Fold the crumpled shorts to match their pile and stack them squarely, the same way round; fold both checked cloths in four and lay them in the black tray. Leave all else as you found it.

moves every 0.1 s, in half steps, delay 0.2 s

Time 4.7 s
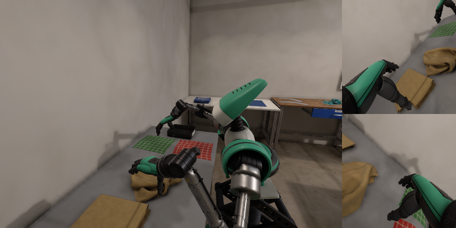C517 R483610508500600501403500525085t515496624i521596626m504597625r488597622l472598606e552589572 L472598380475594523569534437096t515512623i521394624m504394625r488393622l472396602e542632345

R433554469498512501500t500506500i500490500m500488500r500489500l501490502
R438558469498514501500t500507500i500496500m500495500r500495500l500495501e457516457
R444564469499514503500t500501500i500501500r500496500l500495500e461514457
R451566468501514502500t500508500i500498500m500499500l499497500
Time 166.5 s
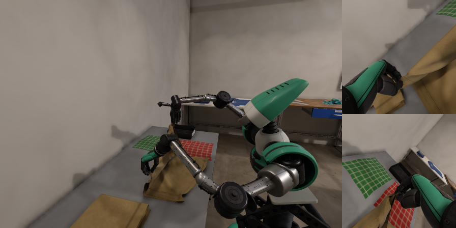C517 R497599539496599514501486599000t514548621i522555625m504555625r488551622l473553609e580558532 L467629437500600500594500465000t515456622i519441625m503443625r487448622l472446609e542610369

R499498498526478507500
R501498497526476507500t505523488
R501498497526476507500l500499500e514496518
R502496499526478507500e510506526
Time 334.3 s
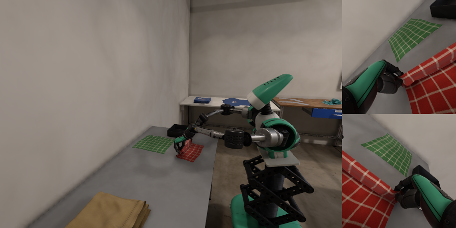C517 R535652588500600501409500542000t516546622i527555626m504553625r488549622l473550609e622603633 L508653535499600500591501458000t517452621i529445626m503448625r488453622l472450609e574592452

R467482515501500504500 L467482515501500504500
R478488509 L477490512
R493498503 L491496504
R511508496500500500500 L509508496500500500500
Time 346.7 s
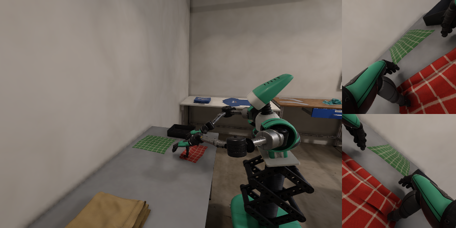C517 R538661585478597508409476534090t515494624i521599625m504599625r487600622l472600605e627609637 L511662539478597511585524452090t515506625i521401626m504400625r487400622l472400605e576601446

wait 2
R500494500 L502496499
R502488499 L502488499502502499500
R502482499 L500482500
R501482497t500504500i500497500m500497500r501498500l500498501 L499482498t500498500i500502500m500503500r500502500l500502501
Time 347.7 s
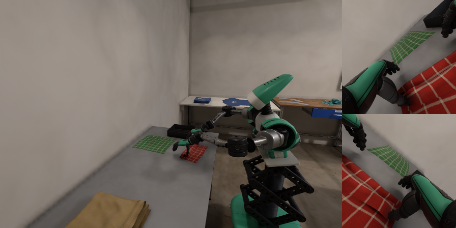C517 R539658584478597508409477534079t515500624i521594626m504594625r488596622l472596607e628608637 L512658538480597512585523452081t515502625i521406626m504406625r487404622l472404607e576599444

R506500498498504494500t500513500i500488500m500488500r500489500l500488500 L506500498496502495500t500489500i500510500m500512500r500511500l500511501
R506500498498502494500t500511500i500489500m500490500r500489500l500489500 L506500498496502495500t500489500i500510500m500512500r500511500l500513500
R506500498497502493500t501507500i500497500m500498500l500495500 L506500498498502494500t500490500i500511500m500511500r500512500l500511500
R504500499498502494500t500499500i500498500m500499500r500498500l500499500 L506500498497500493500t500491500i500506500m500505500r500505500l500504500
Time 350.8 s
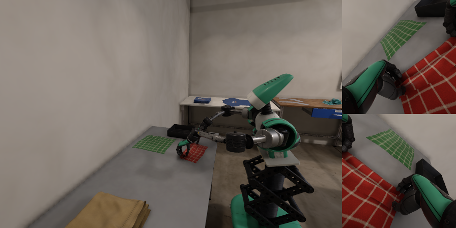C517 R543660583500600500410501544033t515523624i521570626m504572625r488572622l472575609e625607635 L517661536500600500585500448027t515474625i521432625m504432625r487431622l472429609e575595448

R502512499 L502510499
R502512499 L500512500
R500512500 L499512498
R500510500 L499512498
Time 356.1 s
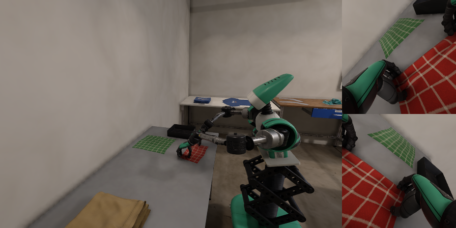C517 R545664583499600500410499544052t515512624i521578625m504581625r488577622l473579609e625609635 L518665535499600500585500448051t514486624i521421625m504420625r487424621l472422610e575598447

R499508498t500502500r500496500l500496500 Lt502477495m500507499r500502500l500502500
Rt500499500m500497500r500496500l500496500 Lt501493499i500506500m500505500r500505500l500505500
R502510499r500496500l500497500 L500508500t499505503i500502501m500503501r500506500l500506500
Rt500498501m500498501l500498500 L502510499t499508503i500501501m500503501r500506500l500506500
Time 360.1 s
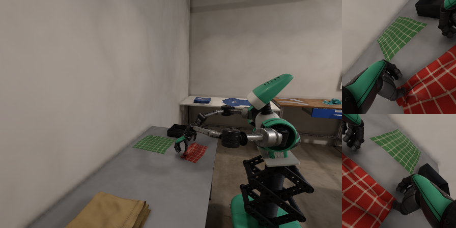C517 R538656588510599497406511531026t516528623i521568625m504571625r488569621l472571609e624606635 L514657542509599495586490450029t515476624i521432626m504432625r487431622l472429609e572594458

R494500496502494506500t502520494i499490497m500494498 L504498509501508504500t500497500i500502500
R495500498502496506500t500499500i499500500m500499500e500494500 L504498509502508506500t500493498i500503499m500503499
R497500497i500503501 L502500506501506504500t500500501i500499500m500501500
L501500502m500500501
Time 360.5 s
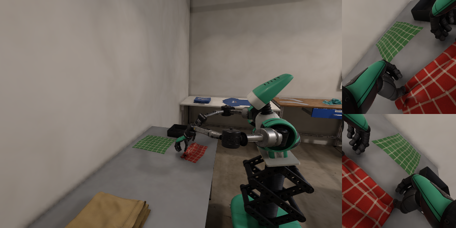C517 R536656588506600498404507527016t515534623i521563624m504566625r488567622l472570609e625607635 L515657544506600496583493444026t515474624i521434625m504432625r488432621l472430609e572595458

Lm500499501
hold
hold
R500500500 L500502500
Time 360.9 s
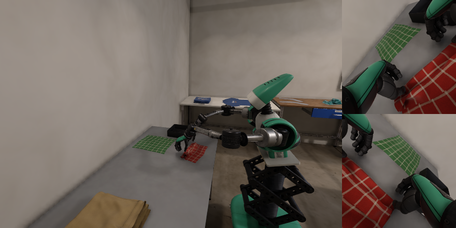C517 R536657587505600499404505527024t515527624i521566625m504566625r488567622l472570609e624606635 L515657544504600497581495442026t515474625i521433625m504433626r488432621l472430609e573595458

R500506500 L500506500
R500510500 L500510500
R500512500 L500512500
R500510500 L500510500
R502510499 L500510500
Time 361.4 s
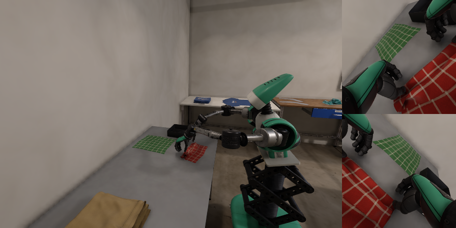C517 R536658587505600499404505527024t515527624i521566625m504566625r488567622l472570609e624606635 L515658544504600497581495442026t515474625i521433625m504433626r488432621l472430609e572595458

R502510499 L500510500
R500510500 L503512501
R501510502 L503510501
R500510500 L500510500
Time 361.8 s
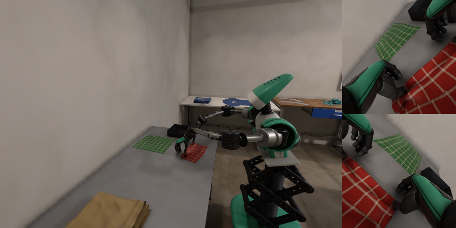C517 R536660587505600499404505527024t515527624i521566625m504566625r488567622l472570609e624607635 L515660544504600497581495442026t515474625i521433625m504433626r488432621l472430609e572597458

R502510499 L500510500
R500510500 L500512500
R500510500500498500500 L500510500
R500510500 L500510500
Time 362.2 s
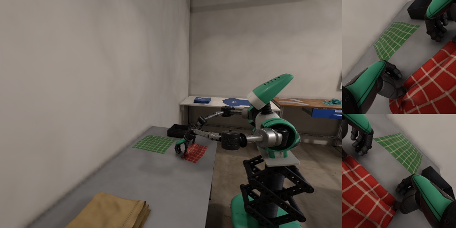C517 R536662587505600499404505527024t515527624i521566625m504566625r488567622l472570609e624608635 L515663545504600497581495442026t515474625i521433625m504433626r488432621l472430609e572598458

R502512499 L500510500
R502512499 L500510500
R500500500 L500500500
Ri500501500 Lm500499500
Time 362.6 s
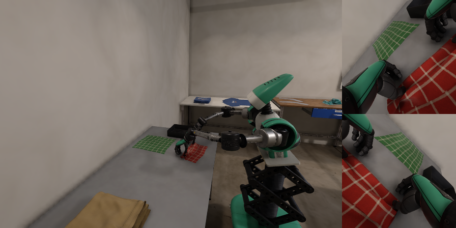C517 R535664587505600499404505526024t515527624i521566625m504566625r488567622l472570609e625609635 L515665545504600497581495442025t515474625i521433625m504433625r488432621l472430609e572599459

R500500500 L500500500
Li501499501
hold
hold
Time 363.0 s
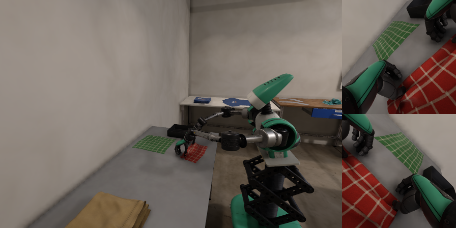C517 R535664587505600499404505526024t515527624i521566625m504566625r488567622l472570609e625609635 L514665545504600497581495442026t515474625i521434625m504433625r488432621l472430609e572599459

hold
Li500499500
hold
R500504500 L502504499
Li500498500
hold
L500506500
R502506499m499501500 Li500499500
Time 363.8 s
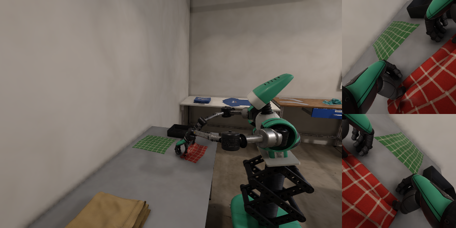C517 R535664587505600499404505526025t515527624i521566625m504566625r488567622l472570609e625609634 L515664545504600497581495442026t515474625i521433626m504432625r488432621l472430609e572599458

L500506500
Ri501501501
hold
Lt500500499
R500506500
hold
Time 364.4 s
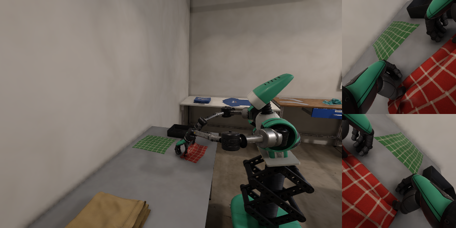C517 R536664587504600499404505526025t515527624i521566626m503567625r488567622l472570609e625609635 L515665545504600497581495442026t515474624i521433625m504432625r488432621l472430609e572599458

Ri500501500m501500500
R502506499500500500500 L500506500500500500500
R502506499501500502500 L502506499501500504500
R502506499502500506500 L502506499504500505500
hold
Ri499501500 L500506500
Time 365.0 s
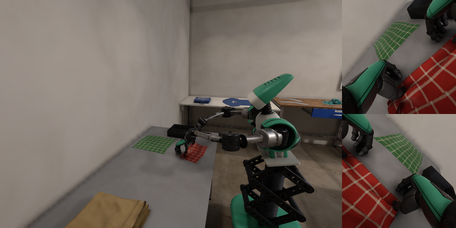C517 R536664587503600499404503526025t515527624i521566625m504567625r488567622l472570609e625610635 L515665545502600498582497442026t515474624i521433625m504432625r488432621l472430609e572599458

Lt500500501
R500506500
L500508500
Ri501499500
Lt500501500
hold
Rr500499500l500499500 Lt501500500m500501500l500501500
Rt501502500i500499500r500495500l500495500 Lt501497500i500501500r500505500l500505500
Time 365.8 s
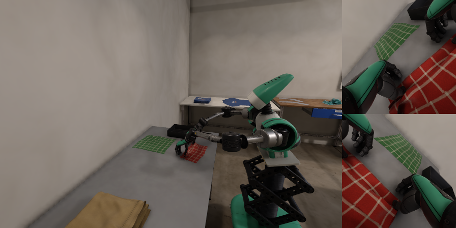C517 R536664587502600500403502526024t515527624i521566625m504567625r488567622l472570609e625610635 L515665545501600499582498442026t514473624i521432625m504432625r488432621l472430609e573599457

R502506499t501506499i499497500m500498500r500494500l500494500 L501506497t501492498i500503499m500502499
Rt501512497i499494498m500497499 Lt501487497i500506499m500503499
R502506499t502519494i499490497m500495498 L501506497t502482495i500509498m500505499r500502500l500502500
R502506499t501515496m500495499r500498500l500498500 L503506497t502485495i500508498m500504499
R504504499t501511496i500494498m500496499 Lt502485495i499509498m500505499r500502500l500502500
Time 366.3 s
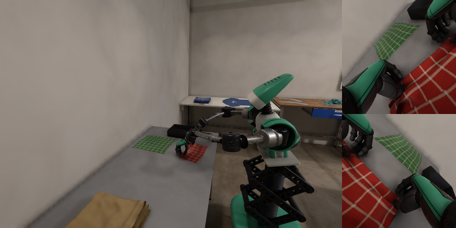C517 R536664587502600500403502526014t516535623i521562624m504565625r488562622l472564609e626610635 L515665544501600499582499442014t515465622i521436624m504435625r488437621l472435610e573599457

Rt501514494i500492497m500495499r500498500l500498500 Lt501489496i499508498m500505499r500503500l500503500
R504504499t501512495i500492498m500495499r500498500l501497500 L504504499t501492497i500507498
R504504499t501510496r500498500 L503506497t501490496i500509497m500504499r500503500l500503500
R504504499i500492498r500498500l500498500 L505506496t501492497i500508498r500503500l500503500
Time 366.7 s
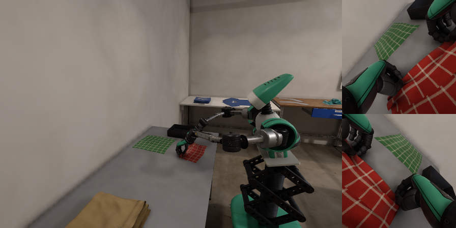C517 R537665587502600500403502526000t517547619i521557623m504560623r488560622l472562609e626610635 L515665544501600499582499442000t516454620i520441624m504441623r488439622l472438610e573599456

R504506499t501508497i500491497m500496499r500497500l500498500 Lt501491497
R504506499t501507497l500498500 L503508497i499509497r500502500l500502500
Rt501506498i499492498l500498500 L503508497t500492497i500509498r500502500l500502500
Rt500504498i499493498r500498500l500498500 Lt500494498m500501501
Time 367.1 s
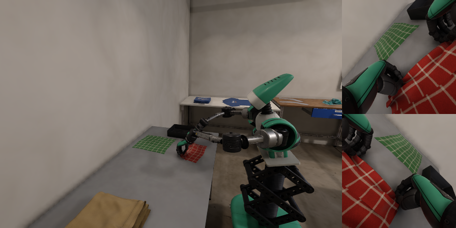C517 R537665587501600500403501526000t517548619i521556624m504558624r488557622l472559609e626610636 L516665544501600500582499442000t517453620i521440624m504443623r488443622l472441610e573599455

Rt500503500i499494499m500498500 Lt500496498i500508498
Rt500501500 Lt500497499r500501500l500501500
Rt500500501i500496499l500499500 Lt499499499i499506498r500502500l500501500
R503508501t500498501i500497499r500498500l500498500 Lt499502501i500504499m500499500
Rt500496502i500499500m500501501 Lt499503501
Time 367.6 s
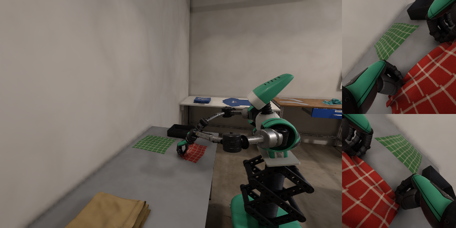C517 R537664587501600500403501526000t516547620i521556624m504556624r488554622l472557609e626610636 L516665544501600500582499442000t517454621i521441625m504444624r488445622l472443610e573599455

Rt500496502 Lm500499501
Rt500495502 Lt500502501i500502500
Ri500500501
Rt500490503i500503501m500502501r500506500l500506500 Lt500501501
Rt500498502i500498501m500496501r500494500l500495500 Lt501494498i499504499m500502499l500501500
Ri500496501r500494500 Lt502484493i499510496m500505498
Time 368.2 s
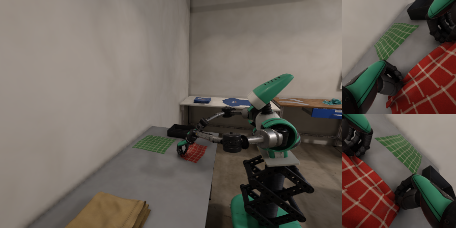C517 R537664587501600500403501526000t515543622i521555625m504557625r488553622l472555609e626610636 L516665544501600500582499442000t516457622i521443625m504443625r488446622l472443610e573599455

Rt500501501m500495500r500494499l501494500 Lt503475487i499515494m501508497r500501500
Rt500502501i500493499m500494500r500497499l501496499 Li499515494
Rt499503501i500493498m500495500 Lt503476487i499516494l501501500
Rt500504500m500495500 Lt503476487m500506497
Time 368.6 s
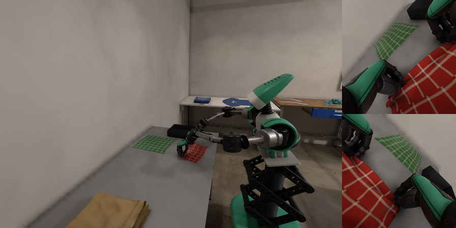C517 R537664587501600500403501526000t516542624i521553626m504553626r488548622l472551610e626610636 L516665544501600500582499442000t516455622i521443624m504445624r488446622l472444610e573599455

Rt500504500m500496499 Lr500501500
Rt501511495i498490496m500496497 Li499517493m500507497l500501500
Rt503524489i498484493m501493496 Lt504475487
Rt505534481i497478490m501490494 Lr500501500
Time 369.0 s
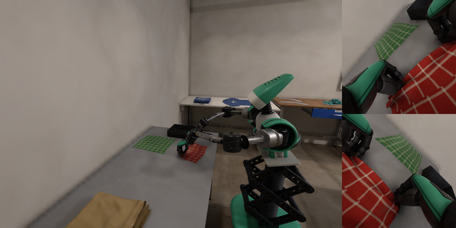C517 R537664587501600499403501526000t515543625i522552626m504549626r487547621l472549609e626610636 L516665544501600500582499442000t516455622i521443625m504446624r488447622l473445610e573599455

Ll500501500
Rt505526485i494483492 Lm501507497
Rt506525486
Ri497483491
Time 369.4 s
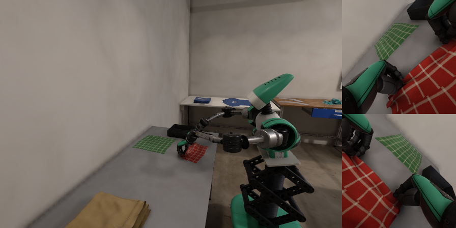C517 R537664586501600499403501526000t513552622i522547625m502546624r487547621l472549609e626610636 L516665544501600500582499442000t516454622i521443625m504446624r488448622l473446610e573599455

hold
hold
R501502502 L500504500
R501496502t506523487 L500498500
R499492503 L500492500i498518493
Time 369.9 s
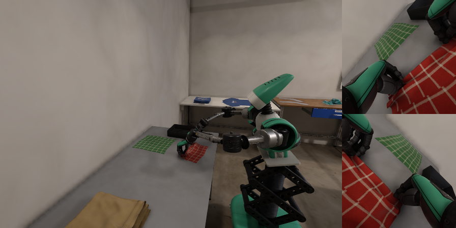C517 R537664586501600500403501526000t513553621i521547625m502547625r487547621l472549609e626610636 L516665544501600500582499442000t516454622i521443625m504446624r488448622l473447610e573599455

R499486503 L499486498
R500482500 L502484499r500501500
R502482499 L502484499t504475486l500501500
R502484499 L500484500
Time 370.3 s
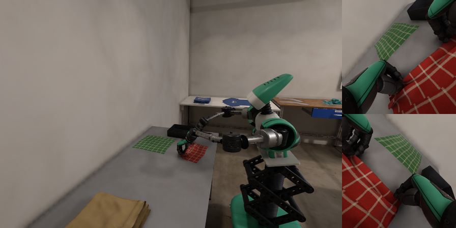C517 R537663587502600500403502526000t513554621i521548625m502547625r487547621l472549609e626610636 L516663544501600499582498442000t515454622i519443625m504446624r488449622l473447610e573599455

R500486500 L497486499
Rt502489503i500503501m502503500r500504500l500503500 L500490500
Rt501489503i501503501l500504500 L500496500
Rm501503500
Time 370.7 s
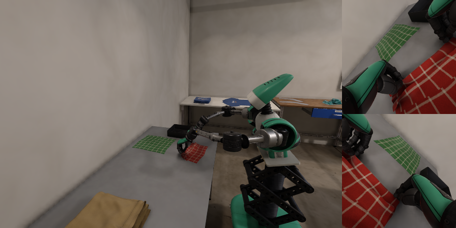C517 R538660587502600500403502526000t513554621i521548625m502547625r487547621l472549609e626608636 L516660543502600499582498442000t515454622i519443625m504446624r488449622l473448610e573598455

Rt500497500i501498500m500501500
Rt499494501i501500500
Rt499494501i501501500m500501501
Rt498493501
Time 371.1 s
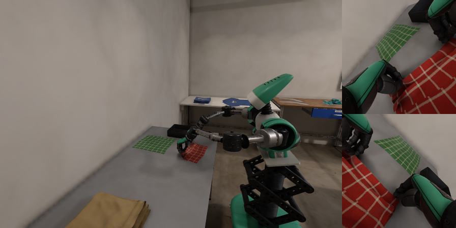C517 R537660587502600500403502526000t514552620i523550626m503549625r487551621l472553609e626608636 L516660543502600499582498442000t515454622i519443625m504446624r488449622l473448610e573597455

Rt498495500
Ri501502501
R500498500t497494500i502507502m499504501r500501500l500501501 L502498499
R497498499499498496500t497486502i503511503m498509502r500508501l499508501 L504492499
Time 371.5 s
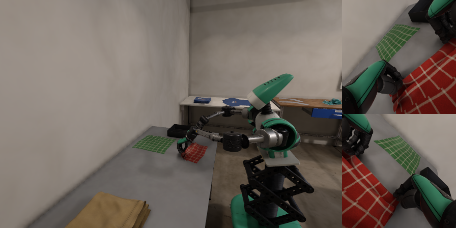C517 R537660587502600500403502526000t514549620i523548625m503548624r487551621l472553609e626608636 L516660543502600499582498442000t515454622i519443625m504446624r488449622l473448610e573597455

R496496495498496494500t496475502i504520504m498516502r500516501l499513501 L504486499
R494496496498494494500t496471502i502523503m499519502r500519501l500515500 L504482499
R494496496498494494500t499481501i500518502m500513501r499514500 L504484499
R494496496500494494500t501491501i499508500m500510501r500507499l501508499 L506484498
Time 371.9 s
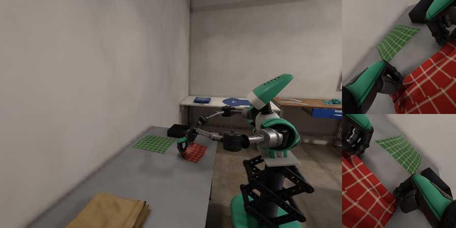C517 R537659586504600499403504524010t511534621i526559628m502558626r487562622l471562610e626608636 L517658543501600499582498442000t515454622i519443625m504446624r488449622l473448610e573597454

R495496493500494494500t502498502i498503499m501506500l501506499 L506484498
R494496496500494494500t502500501i499505498 L504482499
R495496498498494494500t502501501i498502498l500502500 L504482499
R495496498498494494500i499505497m501500499 L504484499
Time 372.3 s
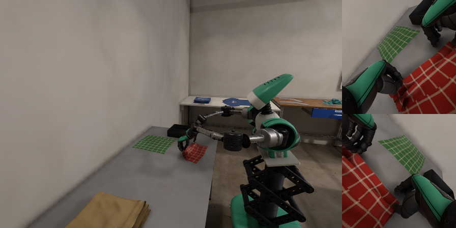C517 R536659585509600498402509520033t512520622i524566629m502571627r487572622l473573609e624608634 L518655543501600499582498442000t515454622i519443625m504446624r488449622l473448610e574596453

R496496495498496494500t501501501i499503498 L506484498
R496496495500496494500t501501501i499503499 L506484498
R494498496500494494500 L504484499e503484497
R494498496500494494500 L504484499e502486499
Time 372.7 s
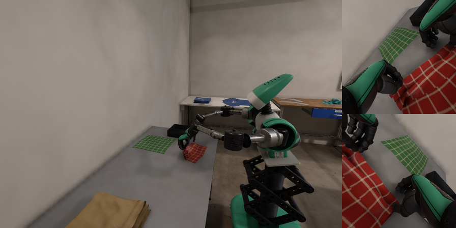C517 R535658585513599497402513517035t513521623i522571626m503571626r487572622l472574609e622607633 L518652543501600499582498442000t515454622i519443625m504446624r488449622l473448610e574595452

R496498495499496496500t501501501 L504484499
R499498498499498498500
hold
R500498500i499499499
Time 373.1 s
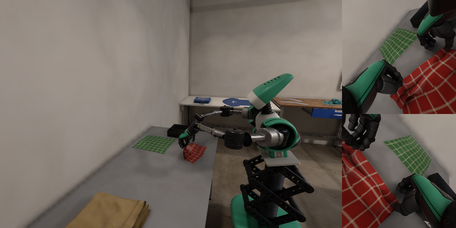C517 R534658584517599498402517513034t514522624i522572626m504571625r487572622l472574609e621607631 L519649542501600499582498442000t515454622i519443625m504446624r488449622l473448610e574592452

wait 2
R499498498
R498498494500498504500
R494496491501496508500
R494496490502496510500
